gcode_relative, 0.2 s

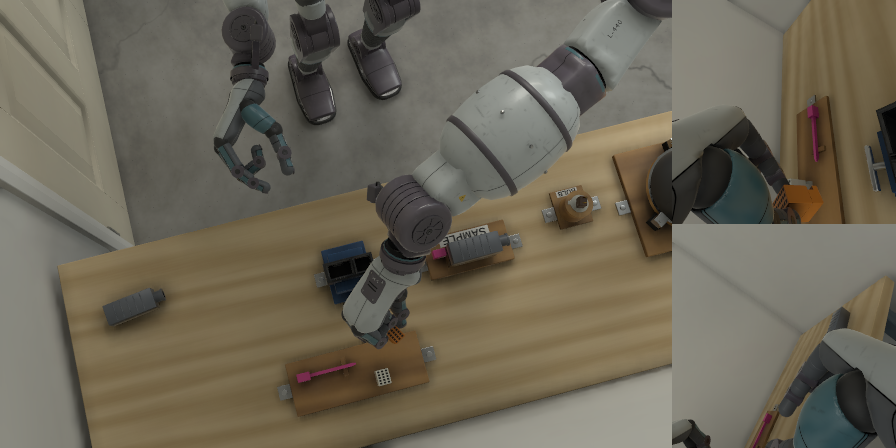R 447 -319 102, 96 27 -5, 27 -96 -4, 14, tips 22 34 153, 23 82 155, 8 54 93. L 753 -239 108, 44 19 -88, -38 92 1, 6, tips 21 -41 153, 24 -77 154, 9 -56 79. Base. Camera 795 -353 1368, -18 8 -98, 38 93 0

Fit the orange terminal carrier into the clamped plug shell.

T1 G91 G1 X0.0 Y0.0 Z0.0 A0.0 B0.0 C0.0 S14.3
T2 G91 G1 X-13.5 Y-2.9 Z6.0 A-0.6 B1.9 C-13.7 S0.0
